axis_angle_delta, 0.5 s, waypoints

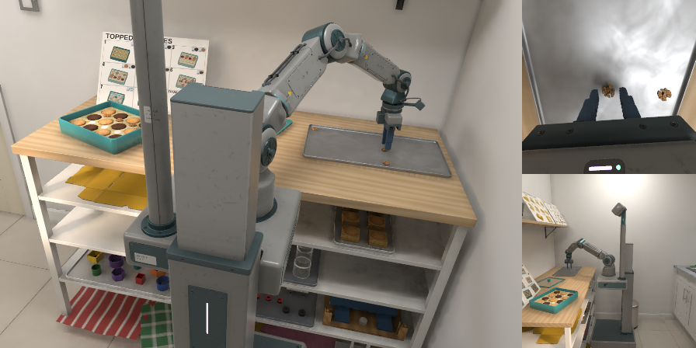R 612 -370 33, 1 -7 -100, -99 -17 1, 33. Base. Camera -745 -189 630, 85 16 -50, 22 -97 6

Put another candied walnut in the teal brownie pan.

position: 0.1 0.1 -1.3; rotation: 0.61 -0.31 0.73 0.7
base: 0.0 0.0 0.0
